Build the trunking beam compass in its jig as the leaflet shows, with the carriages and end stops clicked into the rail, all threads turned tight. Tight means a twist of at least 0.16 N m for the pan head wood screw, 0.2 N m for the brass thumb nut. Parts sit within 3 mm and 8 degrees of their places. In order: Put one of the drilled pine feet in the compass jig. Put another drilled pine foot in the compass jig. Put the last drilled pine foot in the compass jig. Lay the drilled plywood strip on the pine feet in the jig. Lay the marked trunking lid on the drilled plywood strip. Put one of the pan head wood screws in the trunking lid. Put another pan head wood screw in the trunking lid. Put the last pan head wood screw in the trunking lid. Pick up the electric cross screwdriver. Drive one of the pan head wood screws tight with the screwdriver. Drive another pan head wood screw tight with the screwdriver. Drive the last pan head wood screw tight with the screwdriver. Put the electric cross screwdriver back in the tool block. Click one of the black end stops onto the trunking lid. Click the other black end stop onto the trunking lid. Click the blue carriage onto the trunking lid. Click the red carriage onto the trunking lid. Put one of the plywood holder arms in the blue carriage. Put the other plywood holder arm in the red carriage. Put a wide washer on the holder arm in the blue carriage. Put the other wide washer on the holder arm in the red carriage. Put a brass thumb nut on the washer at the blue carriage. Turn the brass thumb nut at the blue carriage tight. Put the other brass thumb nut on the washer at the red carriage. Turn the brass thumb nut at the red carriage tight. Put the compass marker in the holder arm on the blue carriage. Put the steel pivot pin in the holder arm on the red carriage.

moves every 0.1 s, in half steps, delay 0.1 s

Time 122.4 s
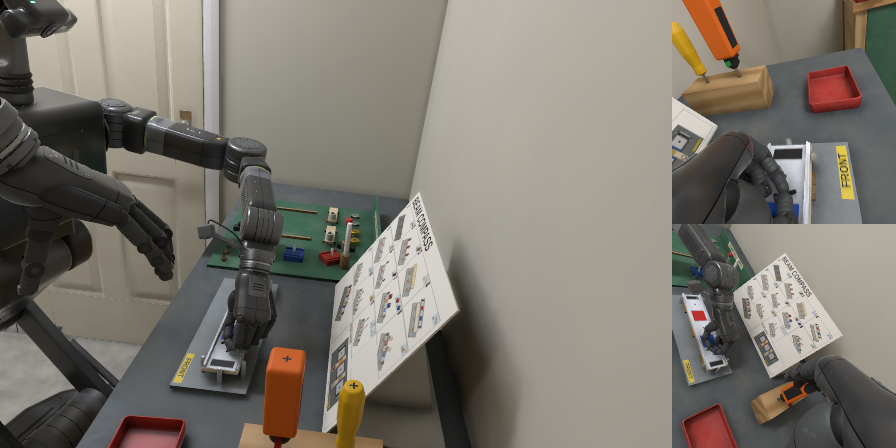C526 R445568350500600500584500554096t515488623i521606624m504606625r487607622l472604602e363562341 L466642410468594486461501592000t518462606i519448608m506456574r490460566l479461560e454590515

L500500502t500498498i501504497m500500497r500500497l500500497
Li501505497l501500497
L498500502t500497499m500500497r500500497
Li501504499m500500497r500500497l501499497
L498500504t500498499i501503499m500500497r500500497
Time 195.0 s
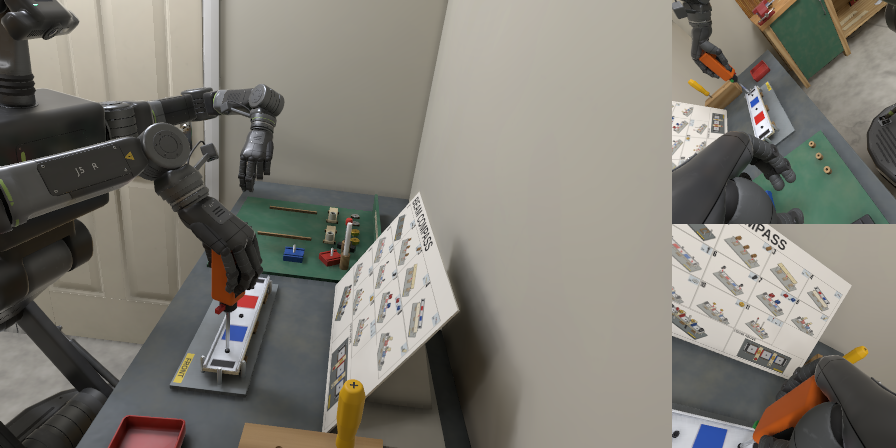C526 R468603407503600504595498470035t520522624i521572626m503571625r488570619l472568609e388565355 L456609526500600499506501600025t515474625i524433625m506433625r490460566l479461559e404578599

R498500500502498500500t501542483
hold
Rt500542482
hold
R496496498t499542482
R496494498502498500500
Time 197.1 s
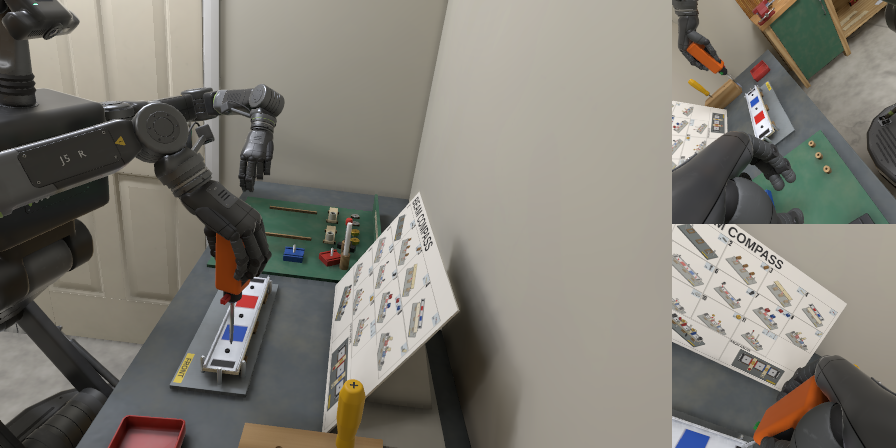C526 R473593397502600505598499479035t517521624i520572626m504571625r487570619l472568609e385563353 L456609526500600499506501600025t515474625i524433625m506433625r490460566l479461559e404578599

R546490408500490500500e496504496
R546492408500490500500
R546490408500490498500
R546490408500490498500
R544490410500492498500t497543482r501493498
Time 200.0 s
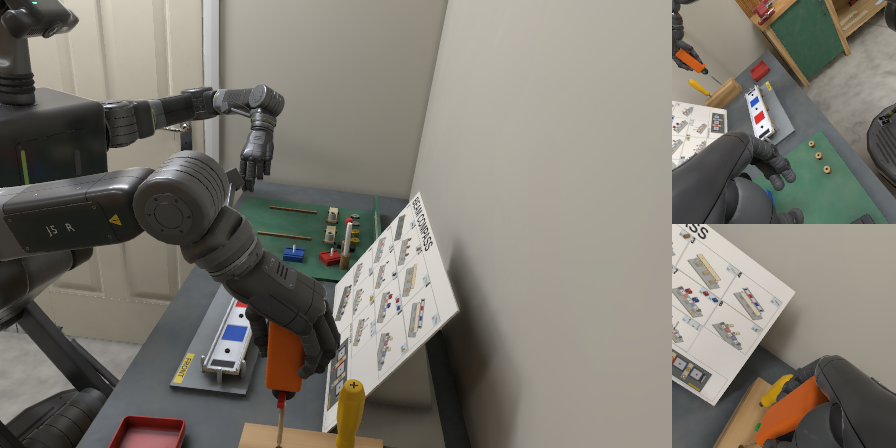C526 R495593355502600508600498497035t514521624i520572626m504572625r487572620l472568609e396566361 L456609526500600499506501600025t515474625i524433625m506433625r490460566l479461559e404577599

R496508500
R496512500
R496522500
R498530498
R498540498
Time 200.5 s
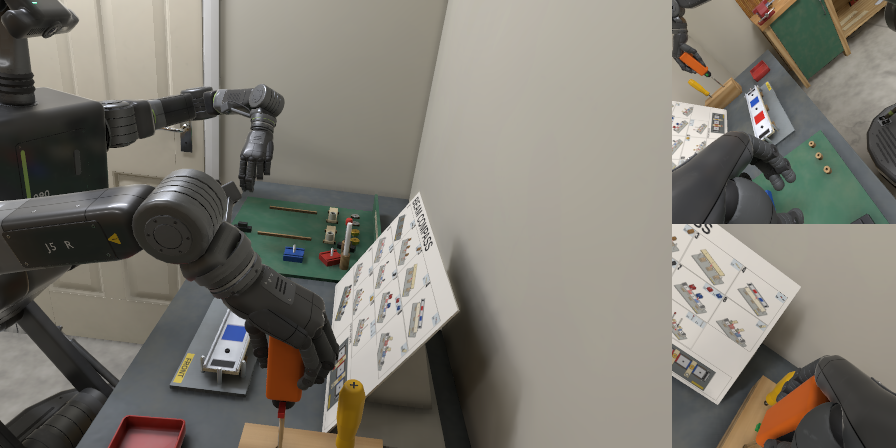C526 R495598355502600509600498497035t514521624i520572626m504572625r487572620l472568609e395569360 L456609526500600499506501600025t515474625i524433625m506433625r490460566l479461559e404577599

R498542500
R496540500e492518490
R496534500e494514492
R498526500e498512496
R498516500t502543482m501487496e498510498
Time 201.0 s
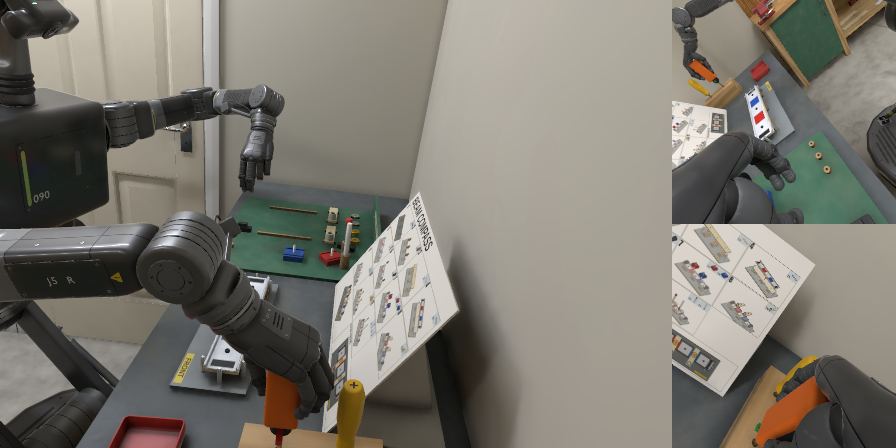C526 R495609355502600509600498497035t513521624i520572626m504572625r487572620l472568609e393575357 L456609526500600499506501600025t515474625i524433625m506433625r490460566l479461559e404578599

R498508500e500506500
R496502500e500502498
hold
hold
R498496500
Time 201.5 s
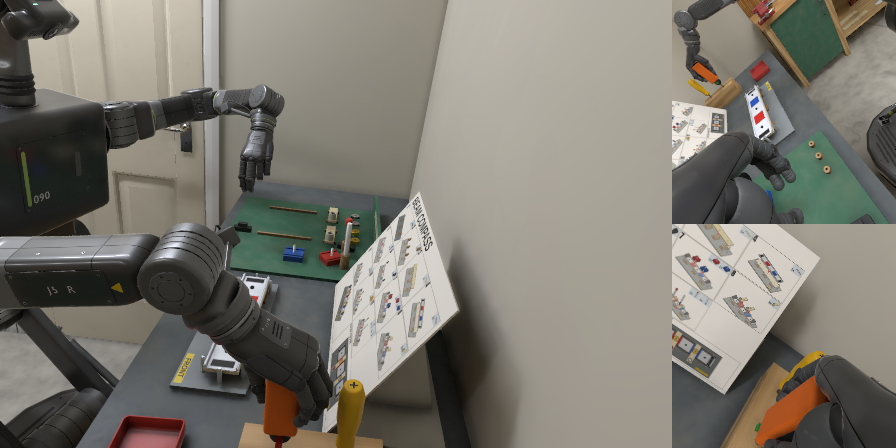C526 R495611355502600509600498497035t514521624i520572626m504572625r488572620l472568609e393575357 L456609526500600499506501600025t515474625i524433625m506433625r490460566l479461559e404578599

Rt501533489i501480494m500490497r500494499 L496500502
Rt500512498i501493499m500497499r500498500 L488512510
Rt500499500i500501500m500501500r500501500l500501500 L480528522
R498494500t500499500l500502500 L474548532
R496490500t500499500i499502500m500502500r500502500l500503500 L474562534500498500500
R496476500t500499500i499502500m500502500r500502500l500503500 L480568526502498500500
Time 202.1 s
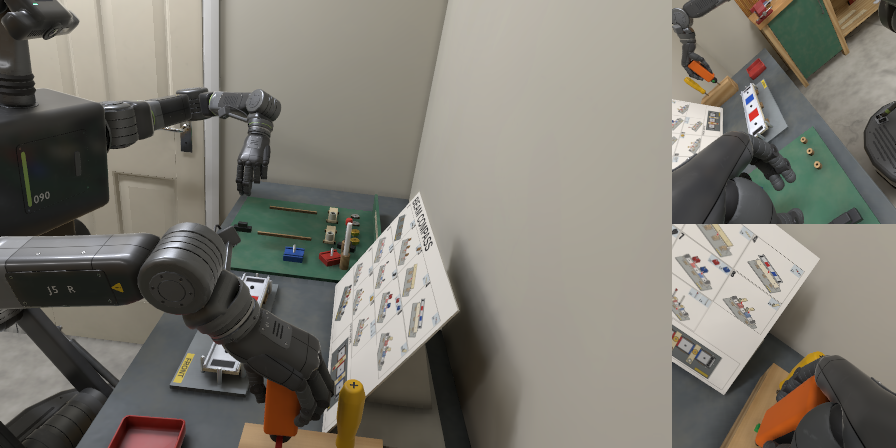C526 R495611355502600509600498497040t514519625i520573626m504574625r487574620l472568609e393575357 L453615529500600499506501600025t515474625i524433625m506433625r490460566l479461559e399579601

R498458500t500495499i500505500m500505500r500506500l500507500 L488562512
R500434498t501491500i501510500m500510500r500512501l500514500 L494550502
R498414498500498500500t501488500i501513500m500513500r500515501l500516500 L496536500
R494398498498494500500t501492500i501508500m500509500r500510501 L498518500
R486394500498490500500t500497500m500503500r500503500
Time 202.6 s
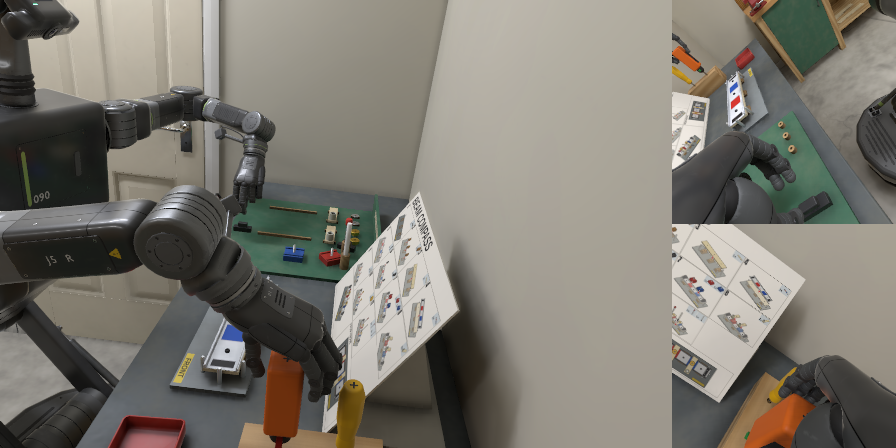C526 R495598355502600509600498498058t514510624i520584626m504584625r487586621l472583609e395570360 L450630533500600500505500600025t515474625i524433625m506433625r490460566l479461559e394579603

R460412496498482500500m500499500r500498500l500502500
R430434490496474500500r500497500l501501500e454474462 Le500500500
R406458482494470500500i500499500
R394472482496468500500
R392480484496468500500
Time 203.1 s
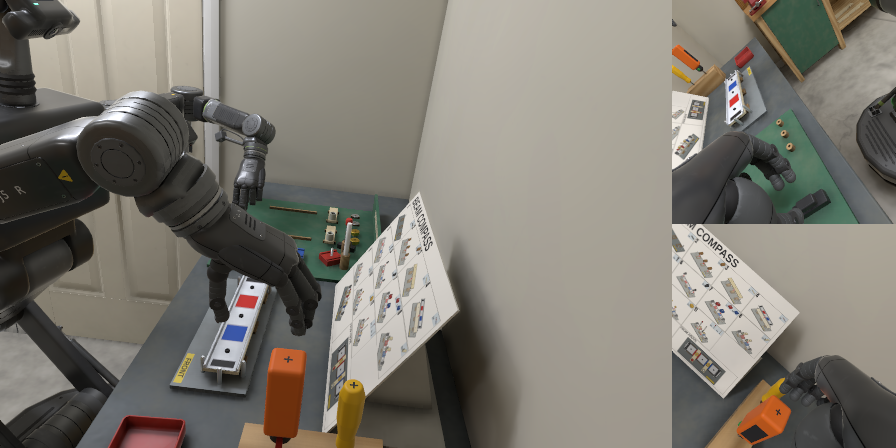C526 R483579354501600506599498515065t514507624i521587626m504587625r487587621l473589609e389561356 L451631533500600500505500600025t515474625i524433625m506433625r490460566l479461559e394579603

R392482486496468500500
R396482488496470500500
R400482488496472502500e428506466
R412484488498474502500
R426488490498478502500
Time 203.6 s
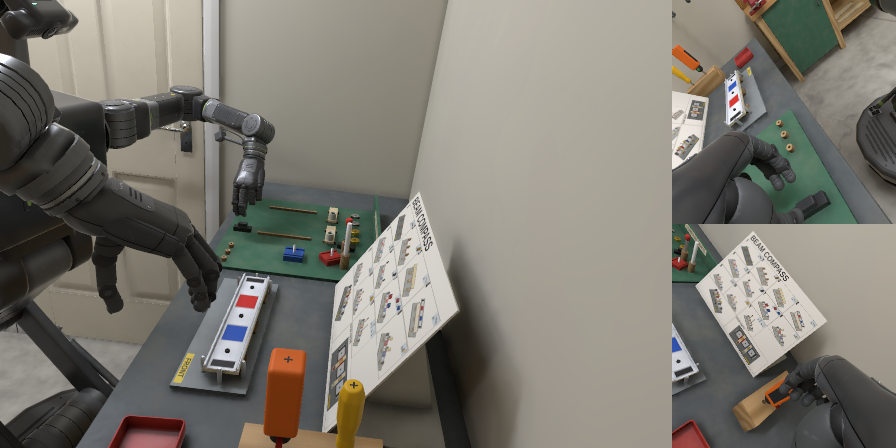C526 R457574350501600501591499541064t514507624i521586626m504587626r487587622l473589609e369564343 L450631533500600500505500600025t515474625i524433625m506433625r490460566l479461559e394579603

R444492492498482502500
R460494494500488500500
R478496498500494500500
hold
hold
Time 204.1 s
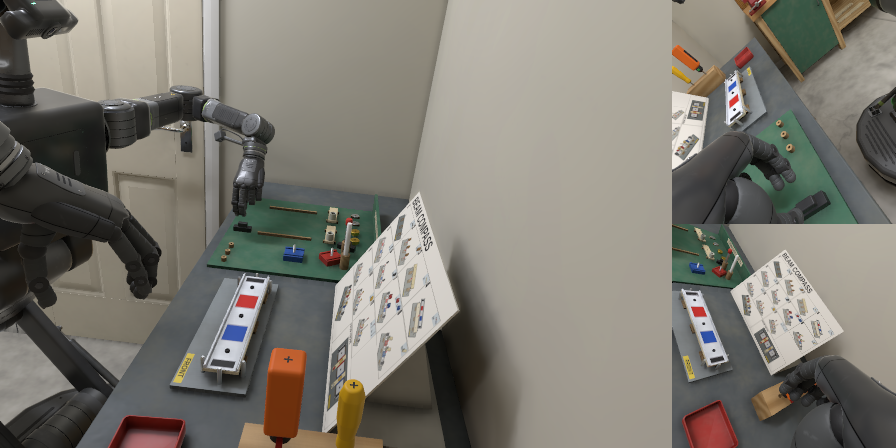C526 R443572349501600500585499553064t514507624i521586626m504587626r487587622l473589609e361565340 L450631533500600500505500600025t515474625i524433625m506433625r490460566l479461559e394579603

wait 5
L500500500
R500500498
hold
hold
R500498500 L500498500
hold
L500506500
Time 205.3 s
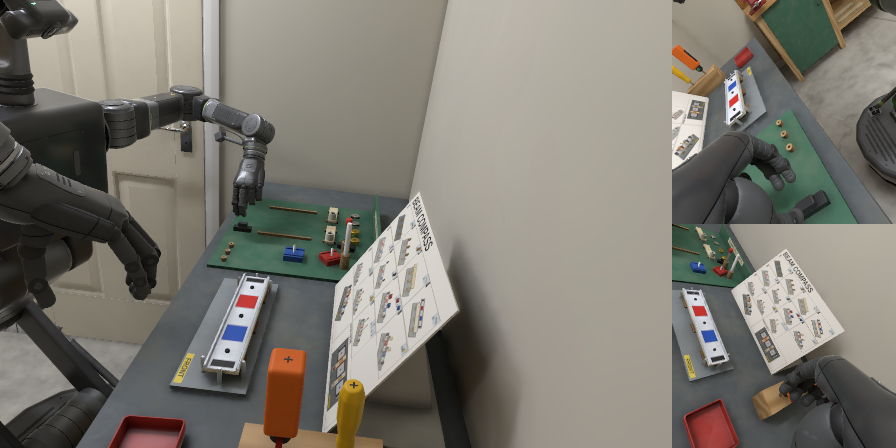C526 R444572349500600500585500553064t514507624i521586626m504587626r487587622l473589609e361565340 L450631533500600500505500600025t515474625i524433625m506433625r490460566l479461559e394579603

L500520500
L500532500
L502538500500498500500
L502534500
L498528500
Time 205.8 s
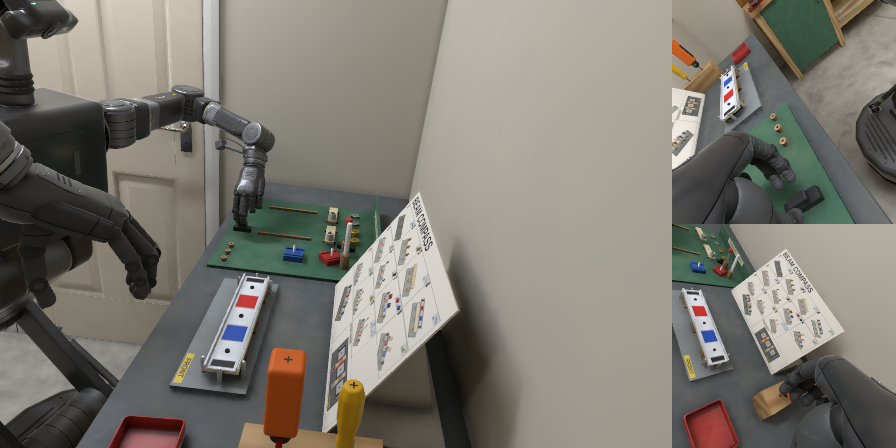C526 R444572349500600500585500553064t514507624i521586626m504587626r487587622l473589609e361565340 L451638533500600500505500600025t515474625i524433625m506433625r490460566l479461559e394579603

L498516500
hold
hold
hold
Lt500494500i500505500m500505500
hold
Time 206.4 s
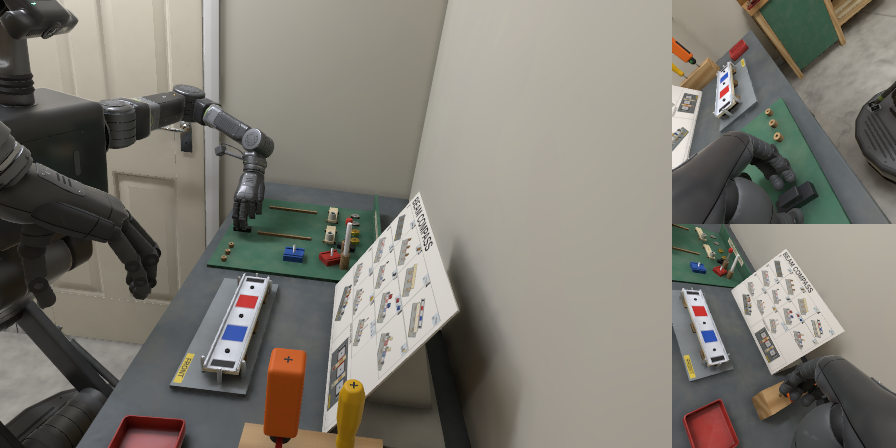C526 R444572349500600500585500553064t514507624i521586626m504587626r487587622l473589609e361565340 L451641533500600500504500600025t515473625i524433625m506433625r490460566l479461559e395579602

Lt500494500i500506500m500505500
Lt500495500i500506500m500505500
Lt500495500i500506500m500505500
Lt500495500i499506500m500505500
Lt500498499i499502499m500501499
